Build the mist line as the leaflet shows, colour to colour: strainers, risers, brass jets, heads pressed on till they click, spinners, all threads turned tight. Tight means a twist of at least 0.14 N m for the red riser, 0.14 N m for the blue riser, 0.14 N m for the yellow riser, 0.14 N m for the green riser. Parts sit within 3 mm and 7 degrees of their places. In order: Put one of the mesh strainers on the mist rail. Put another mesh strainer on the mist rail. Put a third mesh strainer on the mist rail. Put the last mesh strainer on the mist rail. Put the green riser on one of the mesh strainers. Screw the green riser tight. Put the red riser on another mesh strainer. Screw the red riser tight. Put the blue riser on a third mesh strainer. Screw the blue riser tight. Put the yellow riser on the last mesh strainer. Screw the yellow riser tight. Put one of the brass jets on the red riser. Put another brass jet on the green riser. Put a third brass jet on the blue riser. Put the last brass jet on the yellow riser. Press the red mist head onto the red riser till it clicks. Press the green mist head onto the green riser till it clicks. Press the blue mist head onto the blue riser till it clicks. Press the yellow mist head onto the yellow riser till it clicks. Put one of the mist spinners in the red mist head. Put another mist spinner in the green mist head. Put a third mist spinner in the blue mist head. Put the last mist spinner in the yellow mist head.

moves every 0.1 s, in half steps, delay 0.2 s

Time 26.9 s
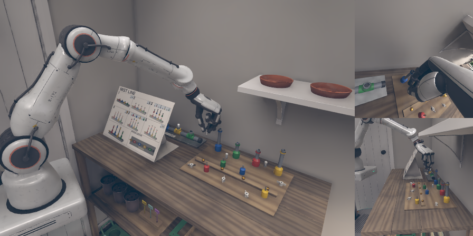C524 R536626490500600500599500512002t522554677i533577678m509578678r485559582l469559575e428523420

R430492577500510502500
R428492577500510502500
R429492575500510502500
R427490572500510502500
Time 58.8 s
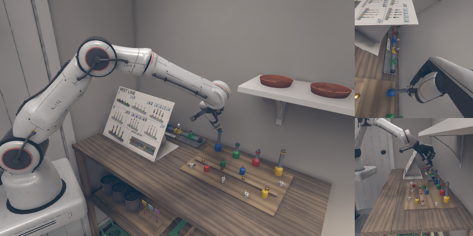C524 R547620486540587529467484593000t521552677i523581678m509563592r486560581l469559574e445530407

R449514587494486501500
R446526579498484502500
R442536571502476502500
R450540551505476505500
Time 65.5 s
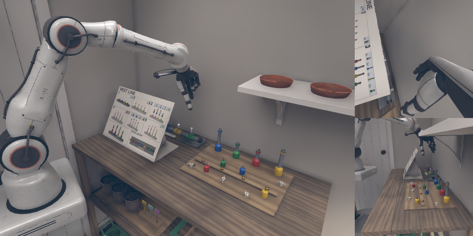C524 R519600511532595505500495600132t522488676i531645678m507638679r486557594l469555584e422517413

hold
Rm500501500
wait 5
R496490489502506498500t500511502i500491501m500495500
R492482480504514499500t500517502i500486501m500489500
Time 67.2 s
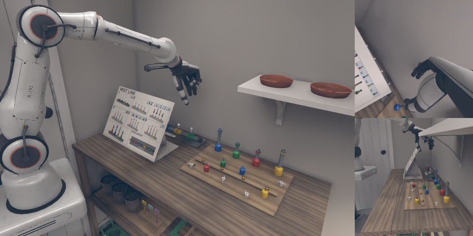C524 R519591501533594498537489592076t521520677i533615678m509619678r486557594l469555584e411511406

R537510498500534510500t500508500i500488500m500488500
R540512496502532511500t500509500i500488500m500488500
R539516492502532511500t500509500i500487500m500488500
R535520491502532511500t500510500i500493500m500488500
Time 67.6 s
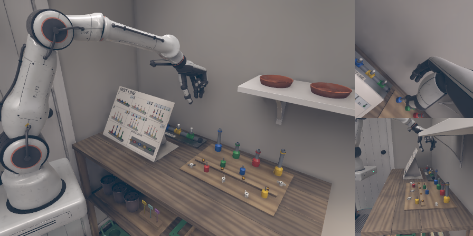C524 R526593500523597491560493580050t521530677i533600678m509603678r486557594l469555584e416514411

R528524494504532511500t500511500i500494500m500494500
R521526498506532509500t500504500m500494500
R512528503507532508500i500499500m500499500
R505530507505532507500t500503499i500497499m500496499r500500499l501500499
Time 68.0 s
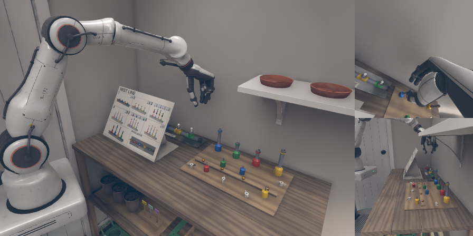C524 R531597499513599490576496565029t521541677i533591678m509592678r486557594l469555584e421517415

R497532512505532505500t500503500i500499500m500499500r500500501l501500500
R493532513505532503500t500503499i500498499m500498499r500501500
R487534514505532503500t500501500i500501500m500501500r500500501
R482536517505532503500
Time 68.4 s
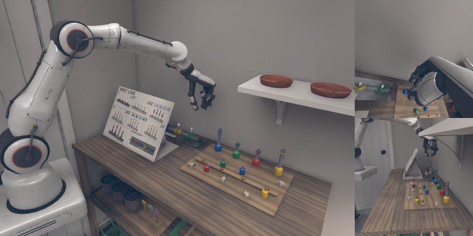C524 R532604502506600493590498544024t521544677i533589678m509589678r486557594l470555584e424520419

R480536516503532503500
R480536518504534501500
R481536521506534501500
R481540521506532501500
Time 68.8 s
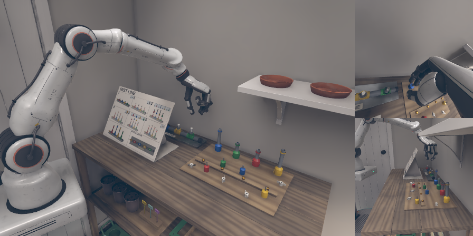C524 R528613505502600496598499520024t521544676i533589678m509590678r486557594l470555584e424522424

R481542521504532501500t500499500
R481542521502532500500
R486538519502528500500
R490538516500522502500
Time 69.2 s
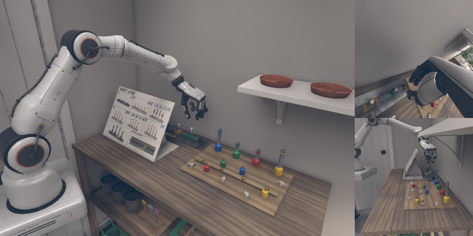C524 R524622511501600500600499495024t521544676i533589678m509590678r486557594l470555584e425527431

R496528509
R498522502500504500500
R499510496
hold
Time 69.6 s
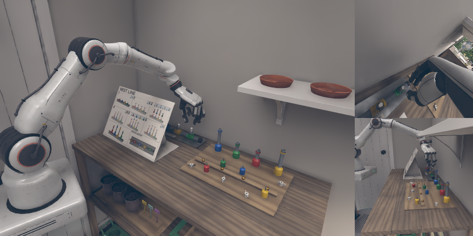C524 R522630514500600500598500481025t521543676i533589678m509590678r486557594l470555584e427533438

hold
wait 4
R505514507
R509532516
R507542516
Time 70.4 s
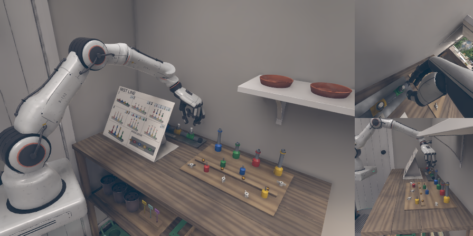C524 R522631514500600500598500481025t521543676i533589678m509590678r486557594l470555584e427533438

R503540513
R501532506
R500524502
R500510498
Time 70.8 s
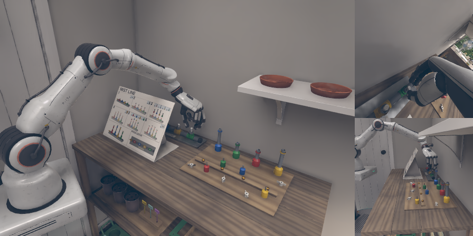C524 R524639517500600499598500481025t521543676i533589678m509590678r486557594l470555584e430538442

hold
hold
R498498498
Rt500502500i500498500m500498500
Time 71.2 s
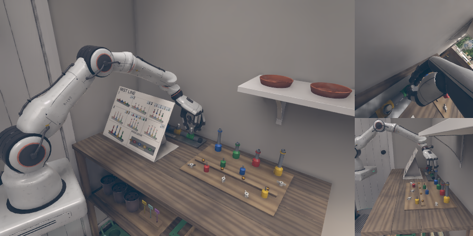C524 R524642518500600500598500481025t521543676i533589678m509590678r486557594l470555584e431540443

Rt500505500i500496500m500496500
Ri500496500m500495500
Rt500504500i500495500m500495500
Rt500504500i500495500m500495500
Rt500504500i500495500m500495500
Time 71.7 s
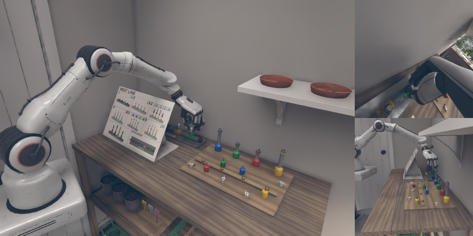C524 R524642518500600500598500481016t521548676i533585678m509585678r486557594l470555584e431540443

Rt500504500i500495500m500495500
Rt500499500i500495500m500495500
Ri500495500m500495500
Rt500501500i500499500m500500499
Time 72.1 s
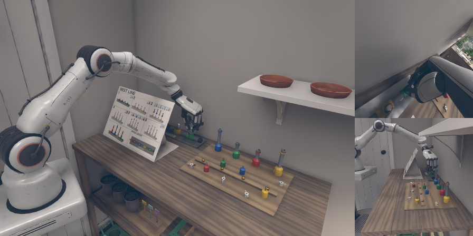C524 R524642518500600500598500481006t521551677i533578678m509578678r486557594l470555584e431540443

Rt500506499i500499499m500499499r500501498l500500499
Rt501509497i499498498m500498498r500500496l501500496
Rt501508498r500500496
Ri499496499m500497499r500500496l501501496
Rr500500496l501501496
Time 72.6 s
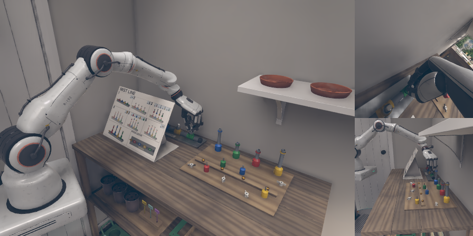C524 R524642518500600500598500481003t521552676i534577678m509577677r486557592l470555583e431540443

Rt500507498r500500496
Rt500508498r500501496l500501497
Rt501510497i499496498m499496498r499501496l500501497
R498498498500500498500t501513496i499494498m499495498r499501496l500501497
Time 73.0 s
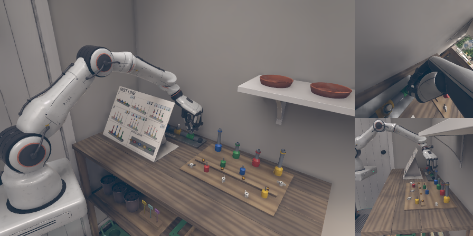C524 R524642518500600500598500481003t521552677i533576678m509576677r486557587l471556578e431540443

R498498498499500496500r499501497l500501497
R497496497499498496500t501513496r500502497l500501498
R497496497499500496500m500496498r500502498l500501499
R497498497499500496500i498493497l500501499
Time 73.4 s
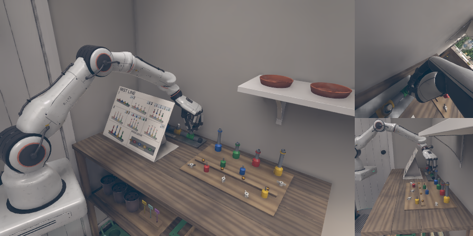C524 R524642518501600499598498481001t521553676i534576678m508575677r486558582l470558574e430540443

R497498497499500496500r499502499
R499502496
R499508496
R499514496
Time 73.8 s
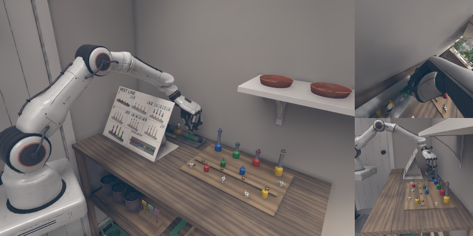C524 R523642518505600498598495482000t522554676i534577678m509575677r486560580l469559572e429539443

R499518496
R499510496
R499498496
R499496496
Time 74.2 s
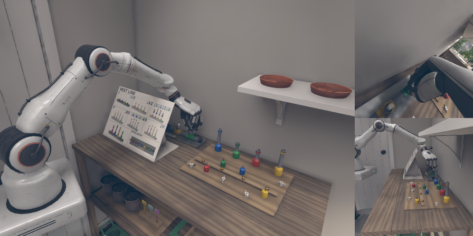C524 R523644518505600499598495482000t521554676i534576678m509575676r485561580l469559572e429539444

hold
hold
R499498496502498500500t500506498i499496499m500498499
Rt500499500i500499500m500499500
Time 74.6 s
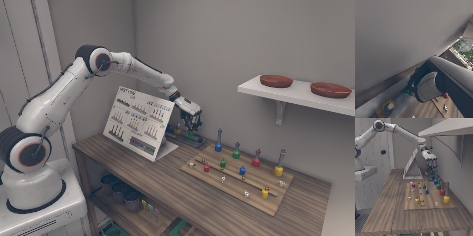C524 R523643518505600498598495482000t522554676i534577678m509575677r485561580l469559572e429539444

R498496498500498500500i500501500m500501500
R498498498500496500500t500499500i500501500m500502500
R498498498500496500500t500498500i500502500m500503500
R500494498t500497500i500503500m500503500
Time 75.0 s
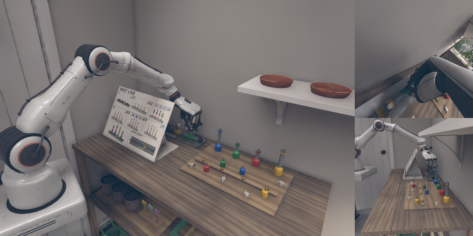C524 R523643518505600499598495483003t522553676i534578678m509576677r485561580l469559572e429538443

R498476498500498500500t500492500i500511499m500512500r500499502l501498504
R494456501m500513500r500497509l500498504
R472440515502502502500i500506500m500508501r500499507l501497508
R449438530501504504500r500499504l500499505
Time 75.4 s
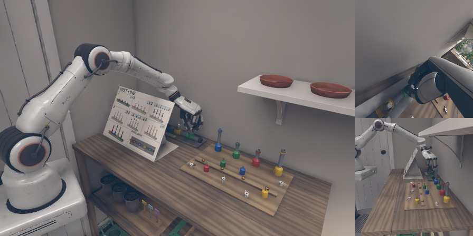C524 R523642518505600499599495485012t522549676i534583678m509582677r485560580l469559573e429538442

R430446540501506506500r500500503l501500504
R426462541499506506500r500500503l501500502
R444492531499504504500r500500503l501500502
R470518516499502504500r500500503l500500502
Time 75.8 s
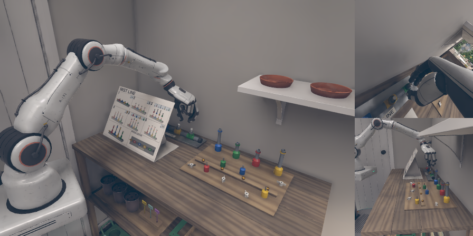C524 R514629524502600500598498482024t522544676i534589678m509590678r486558588l469556580e423534442

R489522504l500500502
Rr500499502
R498496498502500500500l501499501
Rr500499501
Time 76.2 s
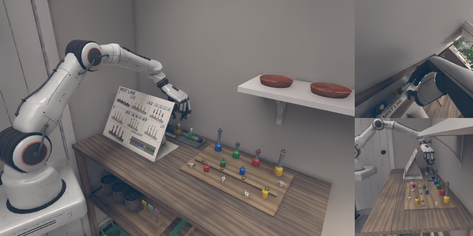C524 R506631529500600499598500480024t522544676i534589678m509590678r486558592l469556584e421536445

hold
hold
hold
R501518504
R504536511
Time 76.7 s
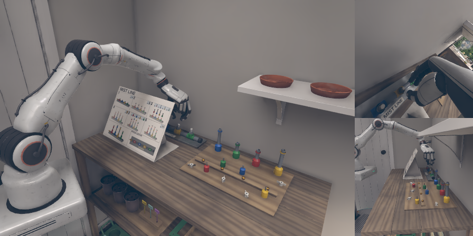C524 R505630529500600500598500480024t522544676i534589678m509590678r486557594l470555584e421535445

R503546513
R502540511
R499532504
R500522500
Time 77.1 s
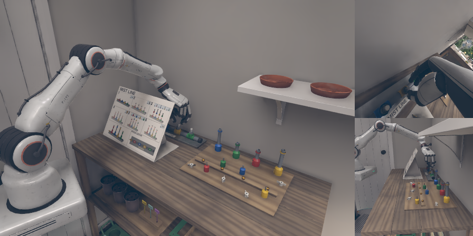C524 R506640532500600499598500480024t522544676i534589678m509590678r486557594l470555584e423541449

R500512498
hold
hold
hold
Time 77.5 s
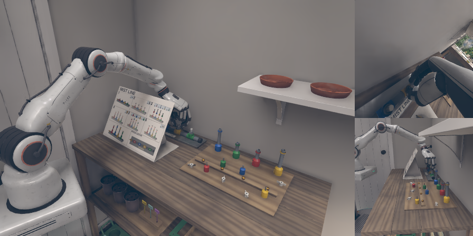C524 R506643532500600500598500480024t522544676i534589678m509590678r486557594l470555584e423542450

Rt500504500i500496500m500495500
hold
Rt500504500i500495500m500495500
Rt500503500i500495500m500495500
Rt500503500i500495500m500495500
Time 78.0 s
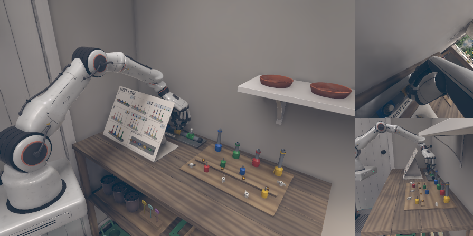C524 R506643532500600500598500480016t522548676i534585678m509585678r486557594l470555584e423542450

Rt499503500i499495500m500495500
Rt499503500i499495500m500495500
Rt500504500i500495500m501500500
Rt500499500i500495500m500500499
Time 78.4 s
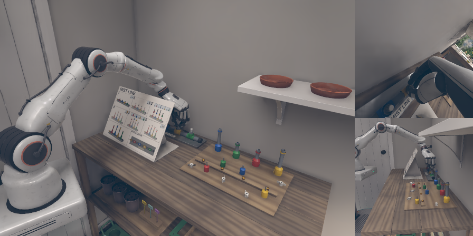C524 R506643532500600500598500480006t521551676i533578678m509579679r486557594l470555584e423542450

Rt500503499i500499499m500498499
Rt501506498i499499498m500495498r500500496l501501497
Rt500503499i499500499m500497499l501501496
Rt500503499r500500496
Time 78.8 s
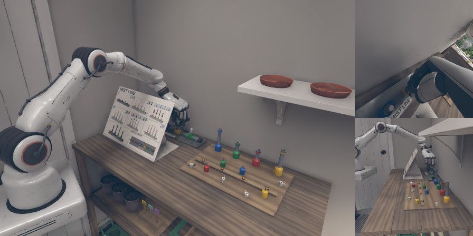C524 R506643532500600500598500480003t521552676i534576677m509578678r486557592l470555583e423542450

Rt500504499i500498500r500500496l500501496
Rm500497499r500501496
Rr500501496l500501497
Rt500505499r500501497l500501497
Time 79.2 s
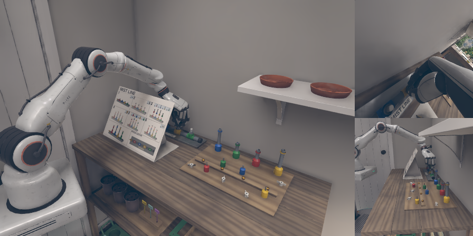C524 R506643532500600500598500480003t521553676i534576678m509578678r486557587l470557578e423542450

Rt501508498i499497499m499495498r500501497l500501497
R498498498498500498500r500501497l500501497
R497498497t501509497r500501497
R497498497498500498500i499496499r499501497l500501498
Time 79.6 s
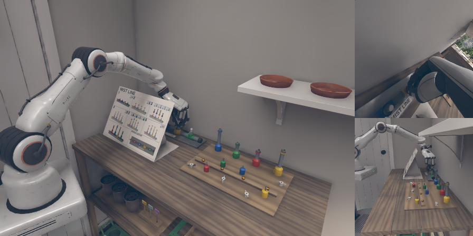C524 R506643532501600499598499480002t521553676i534576678m509577677r486558583l469558574e423542450

R497498497497500497500r499502498
R498498498497500497500t500507498i499495498
R497498497498500498500
R497498497499500496500
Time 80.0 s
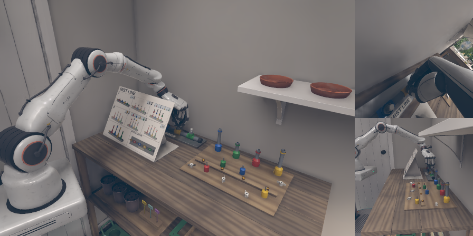C524 R506643532502600497598497480001t522554676i534576678m508577678r485560580l469559573e423542450

R497500497t500508498m500495498r500501499
R498504498t500510497
R498510498t500507498
R498514498t500509497
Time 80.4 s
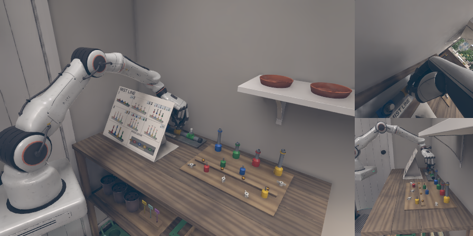C524 R506643532505600497598495480001t522554676i534576678m508577678r486561580l468559572e422542451

R498510498t500510497i499495498m500495498
R498502498t501512496m500494498
R498500498i498495498
R498500498
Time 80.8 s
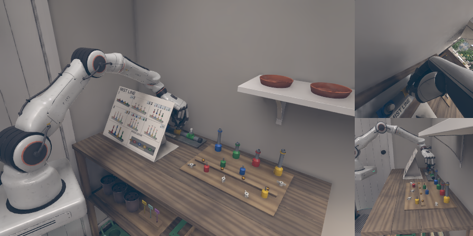C524 R506643532505600497598495480000t521554676i534575677m509576677r486561579l468559572e422543451

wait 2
Rt500506498i499497499m500497498
R499500496500498500500t500499500i500499500m500499500
R499500496500496500500i500501500m500501500
Rt500499500i500502500m500502500
R498498498500498500500t500498500i500503500m500503500
